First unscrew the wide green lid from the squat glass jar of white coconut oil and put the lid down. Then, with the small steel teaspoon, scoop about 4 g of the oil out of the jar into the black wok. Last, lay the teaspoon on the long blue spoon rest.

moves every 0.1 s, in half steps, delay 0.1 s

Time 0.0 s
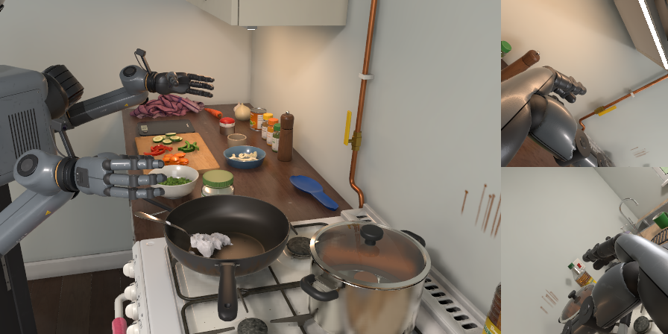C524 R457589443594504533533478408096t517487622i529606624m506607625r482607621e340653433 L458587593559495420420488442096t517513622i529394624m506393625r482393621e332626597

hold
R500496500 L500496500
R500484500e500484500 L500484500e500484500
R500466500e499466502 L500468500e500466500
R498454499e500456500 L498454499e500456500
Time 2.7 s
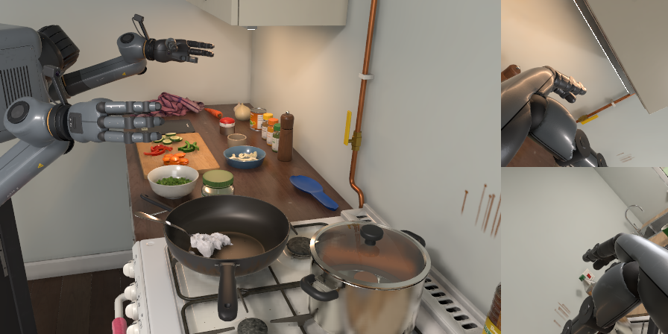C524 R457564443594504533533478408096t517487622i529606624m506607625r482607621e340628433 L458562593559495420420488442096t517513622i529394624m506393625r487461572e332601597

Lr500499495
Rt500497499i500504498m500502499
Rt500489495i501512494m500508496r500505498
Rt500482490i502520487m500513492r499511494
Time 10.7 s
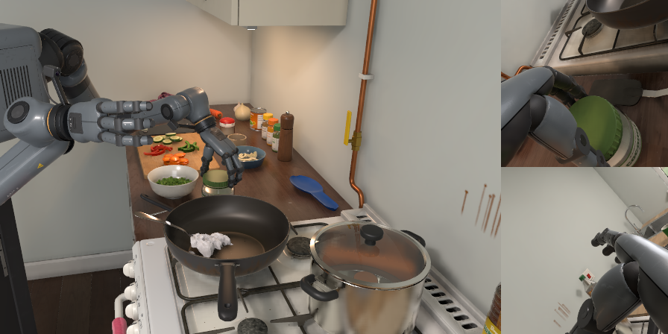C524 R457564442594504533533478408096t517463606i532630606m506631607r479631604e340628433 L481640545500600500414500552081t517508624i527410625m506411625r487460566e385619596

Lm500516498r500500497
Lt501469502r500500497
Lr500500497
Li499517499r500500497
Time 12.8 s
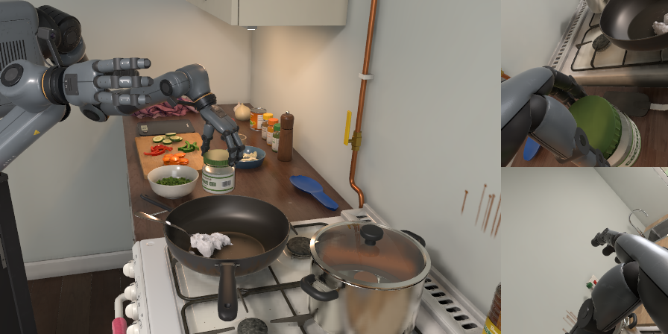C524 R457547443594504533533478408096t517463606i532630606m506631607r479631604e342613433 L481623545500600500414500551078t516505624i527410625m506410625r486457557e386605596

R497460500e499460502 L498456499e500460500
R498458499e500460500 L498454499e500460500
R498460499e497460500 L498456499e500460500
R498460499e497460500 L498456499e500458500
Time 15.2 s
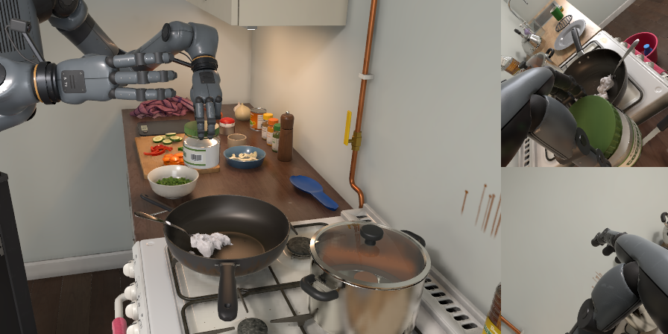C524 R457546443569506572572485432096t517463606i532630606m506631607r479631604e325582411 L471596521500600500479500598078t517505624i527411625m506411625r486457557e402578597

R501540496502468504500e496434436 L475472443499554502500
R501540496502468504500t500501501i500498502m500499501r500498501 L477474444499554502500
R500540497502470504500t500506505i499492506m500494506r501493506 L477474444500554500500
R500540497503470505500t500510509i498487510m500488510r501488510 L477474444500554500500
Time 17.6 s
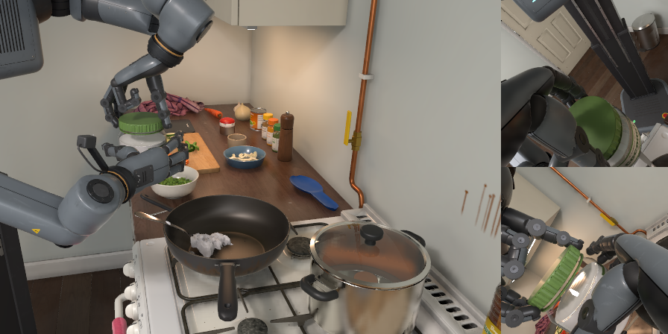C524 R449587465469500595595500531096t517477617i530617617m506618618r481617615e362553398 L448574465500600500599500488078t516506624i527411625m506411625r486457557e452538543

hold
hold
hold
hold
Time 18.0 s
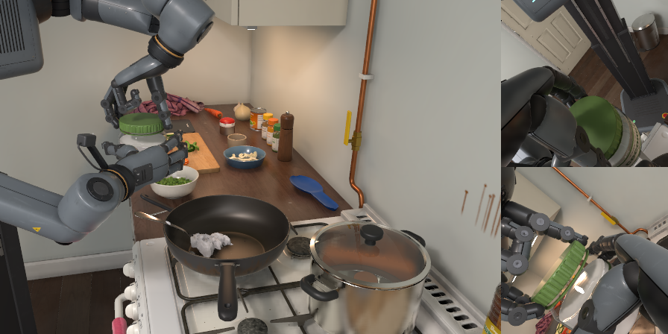C524 R449586465470500595595500530096t517477617i530617617m506618618r481617615e361554398 L448574465500600500599500488078t517506624i527411625m506411625r486457557e452538543

L499494502
L497494503
hold
hold
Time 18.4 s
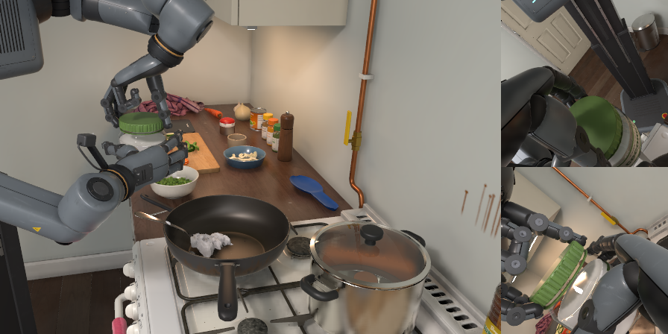C524 R449586465470500595595500530096t517477617i530617617m506618618r481617615e361554398 L448574465500600500599500488078t517506624i527411625m506411625r486457557e452538543

Rt500501501i500497502r500499501
Rt500505503i499493504m500496503r501495503
Ri499493504r501494503
Rt500502501i499493504m500496503r501494503 Lt500472502
Rt500499499i499494503m500495503r500495503
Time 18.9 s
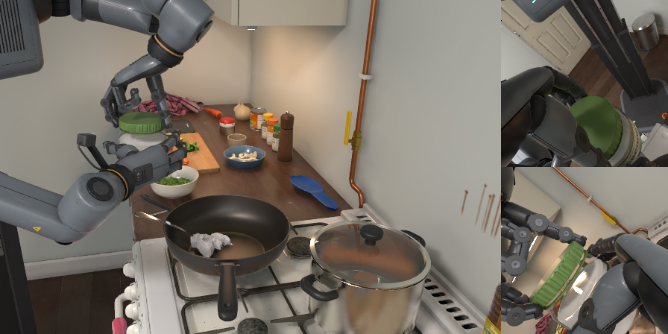C524 R449586465470500595595500530096t517481619i530611621m506615620r481613618e361554398 L448574465500600500599500488078t518506624i527411625m506411625r486457557e452538543

Ri499494503m500495503
Rt499500500i499495502m500495503r500496502
Rt500505503i500501500m500495502r500495501
Ri500502499m500495501r500495500
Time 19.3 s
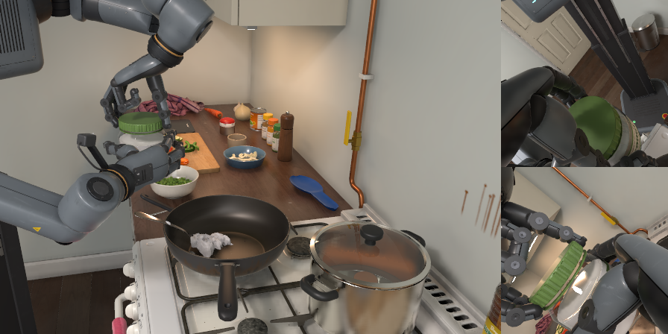C524 R449586465470500595595500530096t517480618i529605624m506609624r482608621e361554398 L447574465500600500599500488078t516505624i527411625m506411625r486457557e452538543

Rt500506503m500495500r500495500
Rt500507503m500495500r500495500
Rt500502501m500495500r500495500
Rt500501500m500495500r500495500
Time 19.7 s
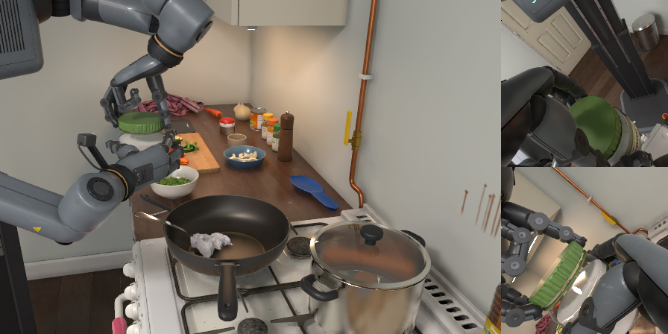C524 R449586465469500595595500531096t517485621i529605624m506603624r483601621e361554398 L448574465500600500599500488078t516505624i527411625m506411625r486457557e452538543

Rm500495500r500495500
Rm500495500r500495500
Rm500495500r500495500
Rt500488494m500495500r500500501
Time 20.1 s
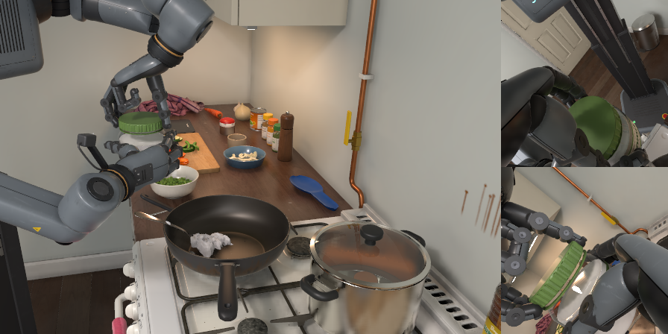C524 R449586465469500595595500531096t516482620i529606623m506596624r483596621e361554398 L448574465500600500599500488078t516505624i527411625m506411625r486457557e452538543

Rt500490495i500497501m500499500r500499500
Rt500503501i499492502m500498500
Rt500518508i499486504m500494500r500497500 Lt502474503i499518499
Rt500524509i499484503m500492500r500497500
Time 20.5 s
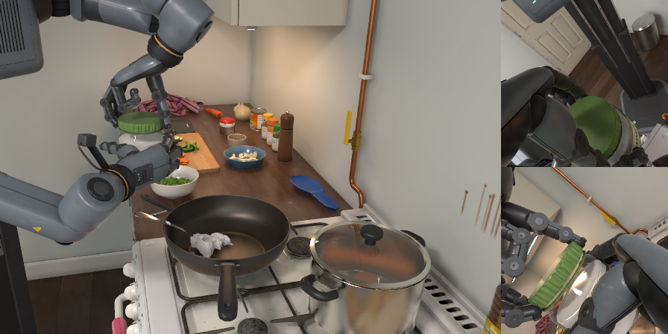C524 R449586465470500595595500530096t517475616i529602625m506594624r483594621e361554398 L447574465500600500599500488077t516505624i527411625m506411625r486457557e452538543

Ri499485503m500493500r500498500
Rt500518505i499485502m500490499r500494500
Ri499486502r500493500
Ri499486502r500496500
Ri500490502r500499500
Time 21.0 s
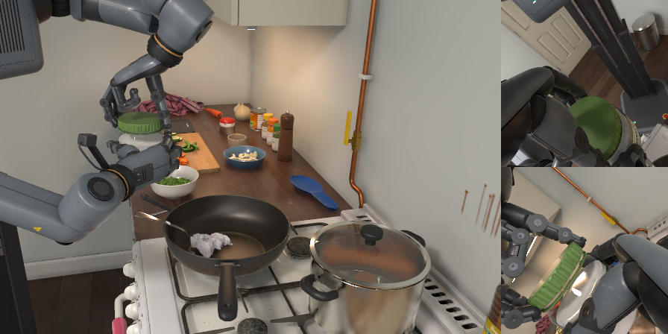C524 R449586465470500595595500530089t517487621i528594627m506591624r483591621e361554398 L447574465500600500599500488078t516505624i527411625m506411625r486457557e452538543

hold
Rt499513503i500488502
Rt499513503i499485502m500492500 L502496501e504480501
Le508462506
Ri500489502 Le509452505
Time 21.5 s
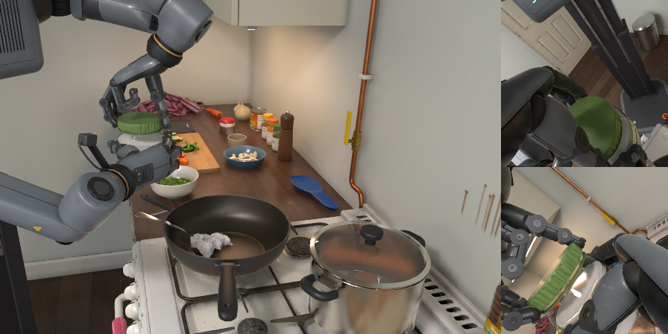C524 R449586465470500595595500530089t517486621i528594627m506590625r483591621e361554398 L447574465500600500599500488078t517505624i527411625m506411625r486457557e453537543

Le508448506
R494500501500502500500 L502496501500492500500e505456512
R494500501500506500500t499511503i500486502 L502496501500476500500e503478521
R494498501500510497500 L503496500500456497500
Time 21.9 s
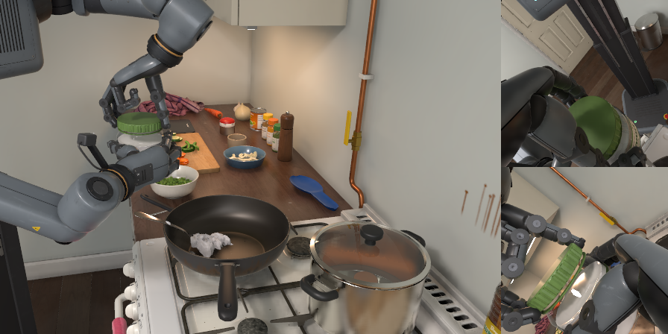C524 R449587465471500596596501529090t516486621i528597626m506589625r483591621e361554398 L447574465500600500600500492078t515505624i527411625m506410625r486457557e454527545

R495498503500516497500 L504494498500432497500t507475503m499517498
R493500505500522500500i500491501m500494499 L504494498498414499500e498488574
R491500505500524500500 L504496498498408499500t510475503
R490498502500524497500 L504494498498408499500
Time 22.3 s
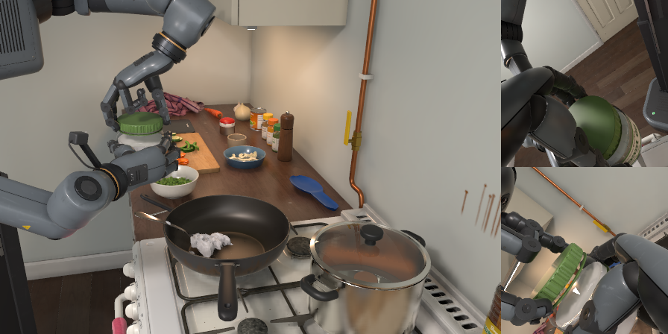C524 R449587465481500598598501519089t515486621i528593627m506589625r483591621e356555396 L447574465500600501591499541078t517505624i527410625m506410625r486457557e454526555

R492498501500524497500t501520503i500485500m500485498r500493501 L504494498498408499500e486474577
R493498499500524500500i500484499r500493501 L504496498498410499500
R493498499500522500500 L504496498498412499500t499474502i498519499
R494500501501522498500 L504498498498412499500
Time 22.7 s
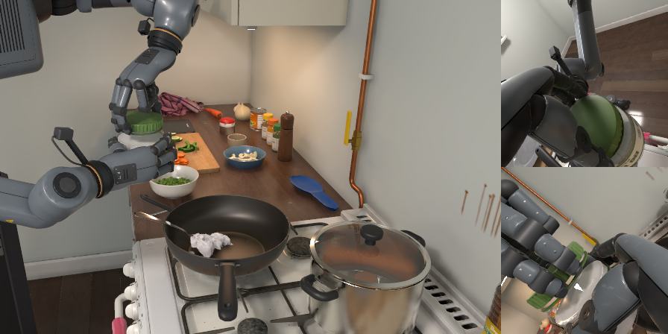C524 R449587465498500600600501502084t517490622i528592626m506590625r483591621e347558394 L448573464501600501546499589078t521505624i527410625m506411625r486457557e452521571

R494498501501522498500t498516502i500485500m500484498r500493500 L506498499497412500500
R494498501501522498500 L503496500496412499500t498473503m499514498
R495496503501522498500 L503496500497412497500
R495498503501522498500t497515501i500485500r500493500 L503496500498412499500
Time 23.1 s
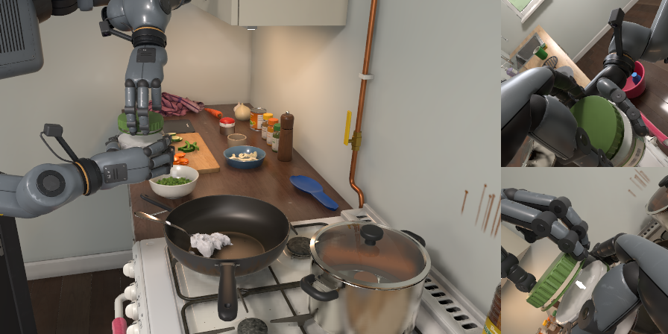C524 R449587465514500599599501486084t518491622i528592625m506590625r484590621e338564395 L449573464500600501481499598078t519507624i527412625m506413625r486457557e449518578

R495496503501522498500i500485500r500493500 L506496499498414499500t499472503i499515500
R493498502501522498500i500485500r500493500 L506496499497414497500
R493496502501522498500i500485500r500493501 L504496501497412497500e517518439
R495496503501522498500t497514502i500484501r500493501 L504496501500412497500
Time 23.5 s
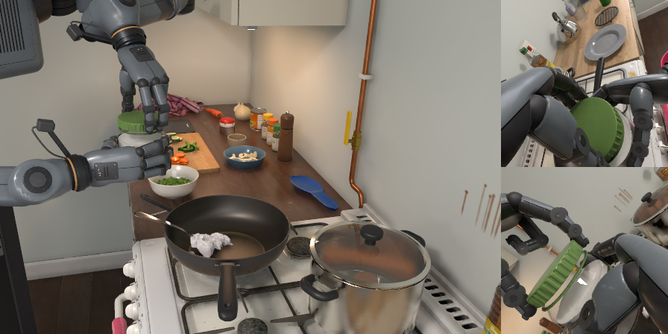C524 R449587465529501596596500471083t517492622i528592625m506590625r483591621e330572401 L449573464499600500426499567078t516508623i527413626m506413625r486457557e451524572

R495496503501522498500i500484501r500493501 L503496503500412497500e515502419
R495498503503522500500i500484501r500494500 L503498503500412497500e511498418
R495496503503522500500i500484500r500494500 L503496503501412498500e508470416
R495496503501522498500i500484500r500494500e477534540 L502496504501414498500t504470504i499512499m499511498e502442416
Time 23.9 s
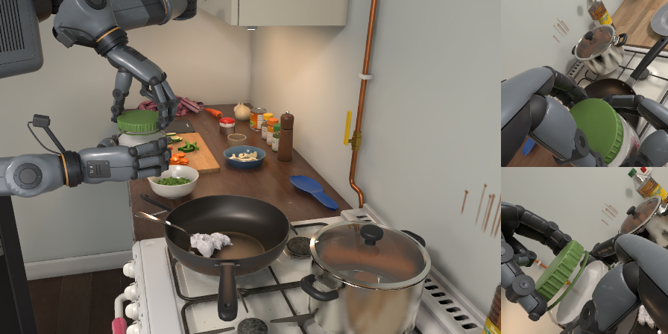C524 R449587465542501591591500458084t516491622i528592625m506590625r483591622e321582412 L450573465499600499401499515078t515509623i527414626m506414625r486457557e454525556

R495496503500522497500i500484500r500494500 L502496504503414497500e494430420
R493494502500528497500t499515502i500485501r500494500 L500496503503412500500e486426420
R492494504500526497500i500485501r499494500 L498496506502412501500e480422431
R493494505500520497500i500484501r499494500 L498494506500424500500e478434445
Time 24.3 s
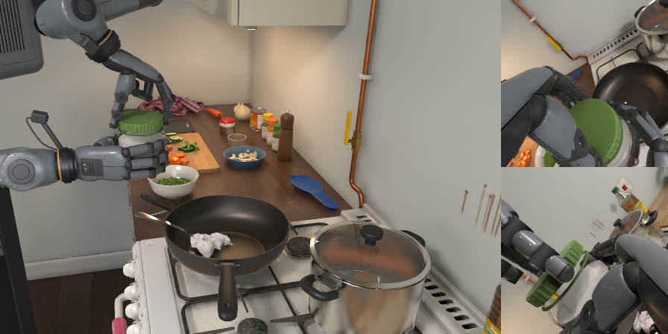C524 R449587465557501582582501443084t516491622i528592625m506590625r483591622e315591427 L450573465500600499416500446078t514508623i527414625m506413625r486457557e453512539

R496494505500512497500i500484501m500483499r499494500 L500496503501450498500t506470504i499513499m499512498e482458462
R497494503500508497500i500484501r499494500 L502500501502470501500e483462473
R499494502500506497500i501484500r499494500 L497502497502478504500e469432466
R496494502500506497500i501484500r499494500 L494502498503480503500e433380446
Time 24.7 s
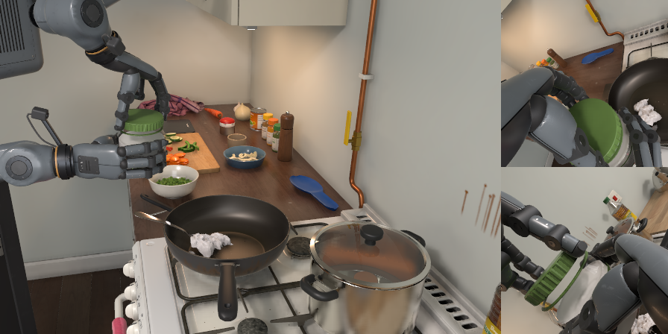C524 R449587465564501577577501436084t517491622i528592626m506590625r483591622e312595440 L449573466500600500440500420078t516507623i527413625m506412625r486457557e449500531

R493492502498506496500i501484500r499494500 L499496502500478500500e421382445
R493490502498506496500i501485500r499494500 L500492503498476499500e440428460
R495492503500506497500i501485500r499494500 L500496503500476500500e453458466
Ri501485501r499494500 L506498502499480502500e462472471
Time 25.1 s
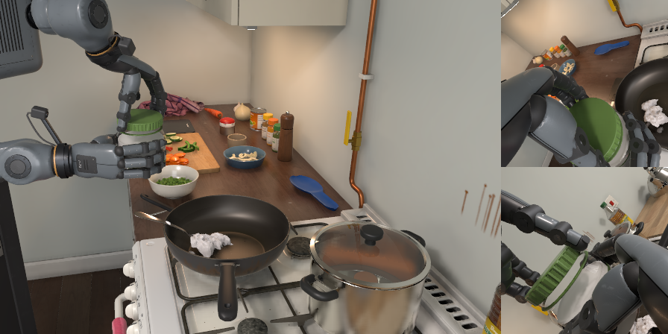C524 R449587465567500574574501433084t517491622i528592625m506590625r483591622e311596445 L449572466501600500454500411078t516507624i527412625m506412625r486457557e436480521

Ri501485501r499494500
Ri501485501r499494500 Lt505472503i499515500m499514498
Ri501485500m500484498r499494500 L500500500
Ri501485500r499494500
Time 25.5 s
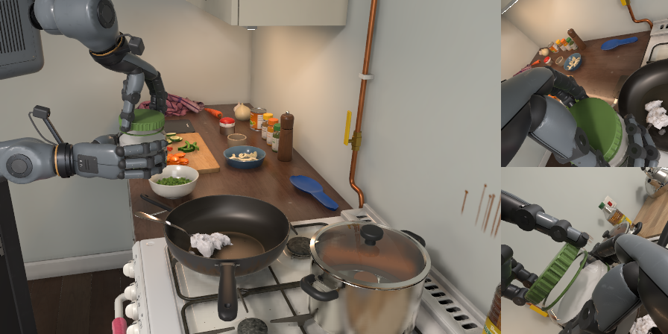C524 R450587465568500573573501432084t517491622i528592625m506590625r483591621e311596447 L450572466500600500459500409078t516507624i527412625m506412625r486457557e431476518

Ri501485500r499494500 L499494502
Rt498516502i501485501r499494500 L502488501
Ri501485501r499494500 L502488501
Ri501485501r499494501 L503492500
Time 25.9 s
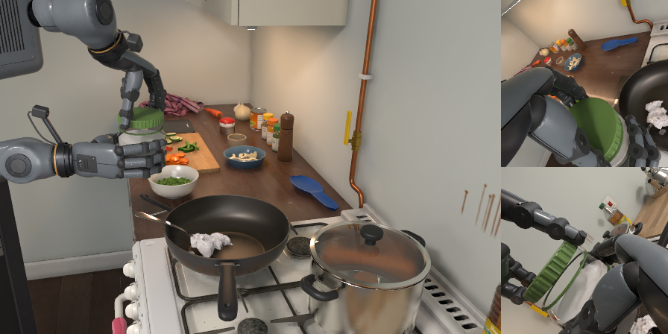C524 R449587465568500573573501432084t517491622i528592625m506590625r483591621e311596447 L449571466501600500459500409078t517506624i527412625m506412625r486457557e431475518

Rt497516502i501485501r499494501
Ri501485501r499495500
Ri501485501r499496500
Ri501484500r499496500 L505488507
Ri501484500r499495500 L512470520500504500500
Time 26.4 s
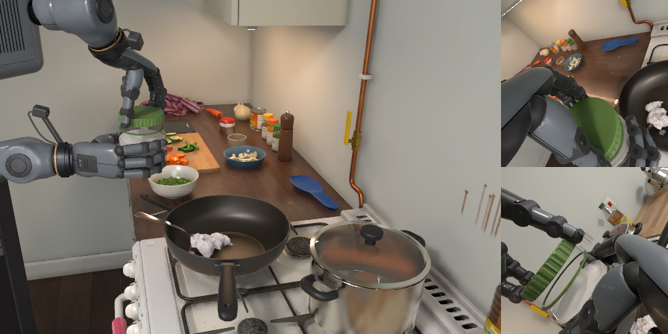C524 R449587465568500573573501432084t517491622i528593625m506590625r483591622e311596447 L449571466501600500459500409078t518506624i527412625m506412625r486457557e431475518

R502502504500492497500i501485501r499495500 L524468543502510501500
R518514507500474497500i502486501r499495500 L539484572502514501500t500473503i499517499m499514498e508474562
R530526504498462499500i502486501r499495500 L552498588502518501500e511478577
R535532498500458500500t501516502i502486500r498495500 L558504590500518500500e513486584
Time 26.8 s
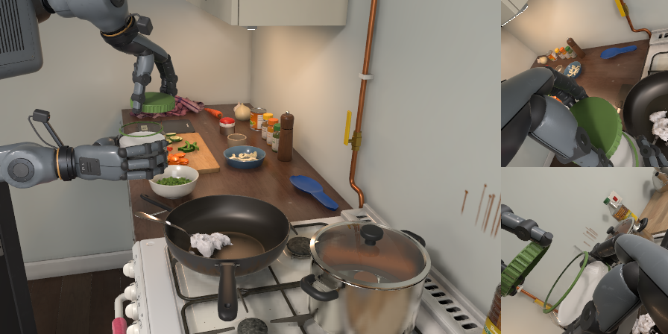C524 R450589467561499579579500439084t514491622i528592626m506590625r483592622e314594437 L455565475501600500454500411078t519506624i527412625m506412625r486457557e432470528

R535532498499458502500i502486500r498495501 L559504588500518500500e511492587
R534530500499458502500i502486500r498494501 L556504591500518500500t500472503i499516499m499514498
R531530500499458502500i502486501m499485499r498495500 L550510596500518500500e516520605
R531530500497458500500t502516502i502486501m499485499r498496500 L542518600501518498500e525548620
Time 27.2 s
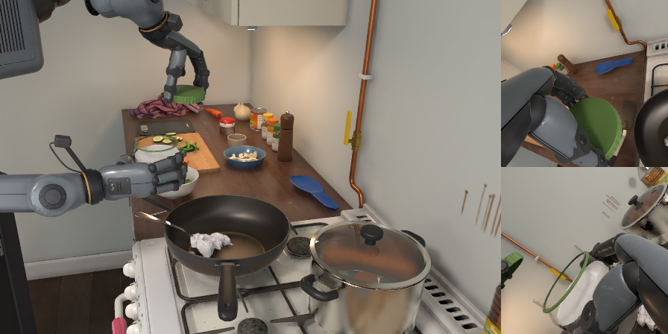C524 R457596467534499594594500466083t514491622i528591625m506590625r483592622e334580410 L468566494500600500441500419078t518507624i527412625m506412625r486457557e434468548

R527524499497466500500i502486501m499485499r498496500 L536532600501518498500e523568626
R516508500499482502500i502486500m499484498r498495500 L529546597500516500500e512576620
R503500500499494502500i502485500m499484498r498495500 L518556593500512500500e500580612
Ri502486500m499484498r498495500 L505562588500510497500e490582599
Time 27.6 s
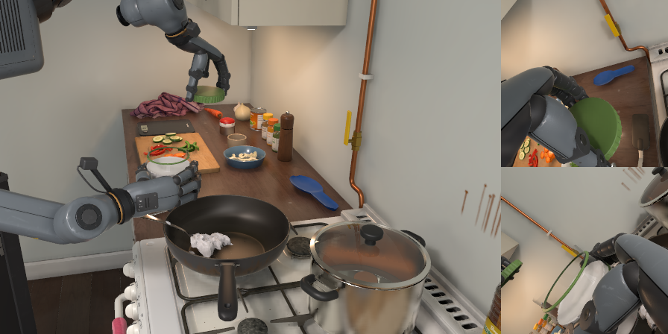C524 R462601467511499599599500489083t515491622i528592625m506590625r483592622e353569404 L477573516499600500431499428078t517507624i527412625m506412625r486457557e439481575

Ri502486501m499484499r498495500 L499566585500510497500e478576589
R497496500i502486501m499485499r498495500 L502570585501510498500t500473503m499514498e469566581
Ri502486501m499485499r498495500 L503572586500510500500e461558572
Ri502485501m499484498r498495500 L506572586498510499500e457542561
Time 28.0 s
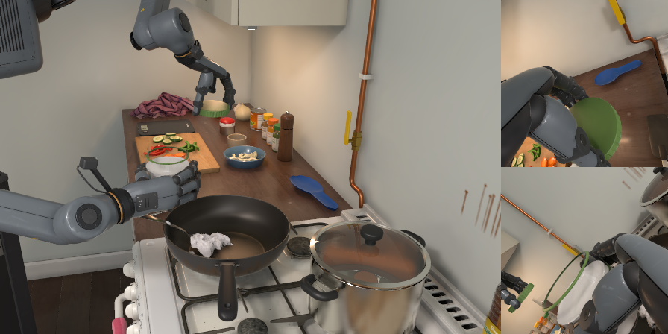C524 R461601467510500599599500490083t516491622i528592625m506590626r483592622e353569404 L478588535500600500425500433078t517507624i527412625m506412625r486457557e435498595

Ri502485500m499484498r498495500 L505570588498512499500e457528545
Ri502485500m499484498r498495500 L503570586498512499500e461520538
Ri502486501m499485499r498495500 L502570585498510499500e466516531
Ri502486501m499485499r498495500 L502570585501510498500
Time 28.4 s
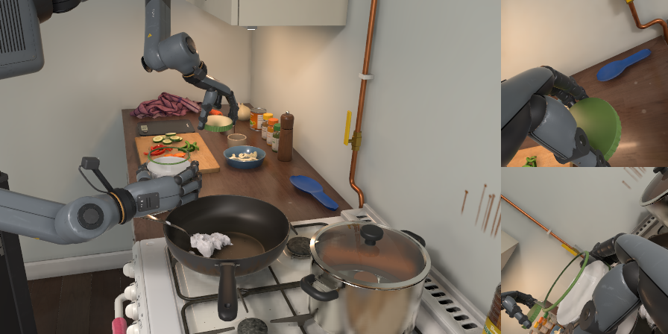C524 R462601467510500599599500490083t516491622i528592625m506590625r483592622e353569404 L480604554500600500420500440078t516507624i527413625m506412625r486457557e425505606

Ri502486501m499485499r498495500 L505570585500510500500
Rt501516502i502485500m499484498r498495500 L505572585498510499500
Ri502485500m499484498r498495500 L504576576498510499500
Ri502485500m499484498r498495500 L503582562498510499500
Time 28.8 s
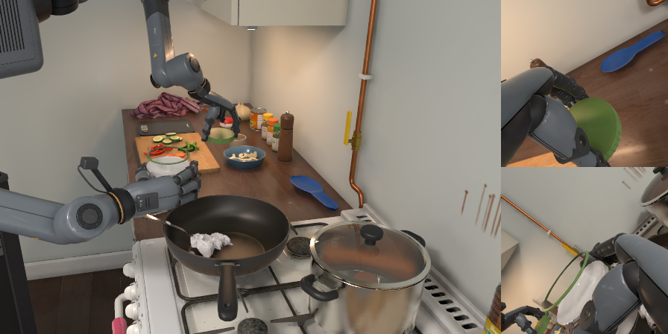C524 R461601467511500599599500489083t516491622i528592625m506590626r483592622e353569404 L480617570500600500416500446078t516507624i527413625m506412625r486457557e421507610

Ri502486501m499485499r498495500 L501584545498508499500e529542487
Ri502486501m499485499r498495500 L499586526500508500500e529558487
Ri502486501m499485499r498495500 L499588510500508500500
Ri502485501m499484498r498495500 L500588503498506499500
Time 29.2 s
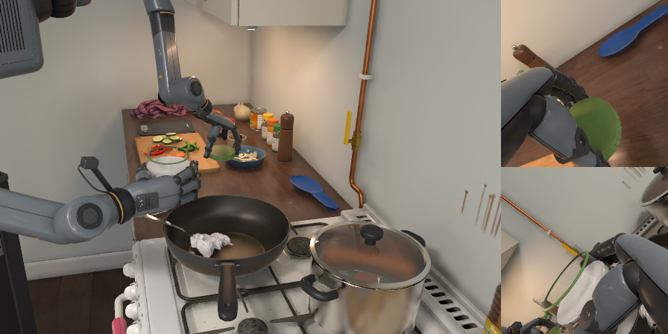C524 R461601467511500599599500489083t516491622i528592625m506590625r483591622e353569404 L481638583500600500412500453078t516507624i527413625m506412625r486457557e426515608

Ri502485501m499484498r498495500 L500576500498506499500
Ri502485500m499484498r498495500 L498558499
Ri502485500m499485498r498495500 L498542499e509544489
Ri502485500m499485498r498495500 L498534499e504538493
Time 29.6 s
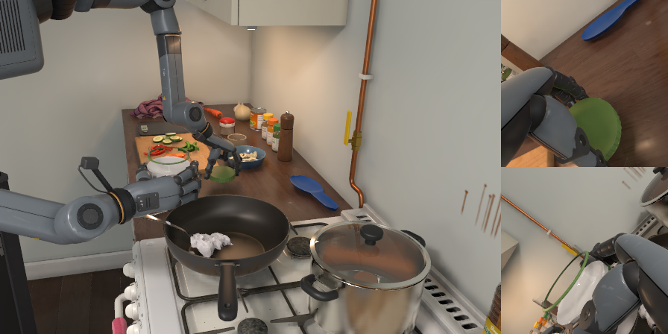C524 R462601467511500599599500489083t516491622i528592625m506590625r483591622e353569404 L481655583500600499410500456078t516507624i527413625m506412625r486457557e432528603

Ri502486501m499485499r498495500 L497526500
Ri502486501m499485499r498495500
Rt501516502i502486501m499485499r498495500
Ri502485501m499484499r498495500 L500500500
